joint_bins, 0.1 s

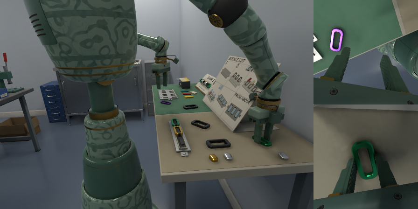R joints 31 49 -69 42 99 -52 -63, 340 -529 814, 0 0 -100, 91 -42 0, 32. L joints 55 9 -96 81 82 -89 27, 351 -5 933, 0 0 -100, -98 -20 0, 52. Torso joints 538. Base. Camera -308 -702 1156, 62 71 -33, 74 -67 -5

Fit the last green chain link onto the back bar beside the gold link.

128 131 127 134 127 127 132 53 128 128 128 128 128 128 128 121 128 128 128 128
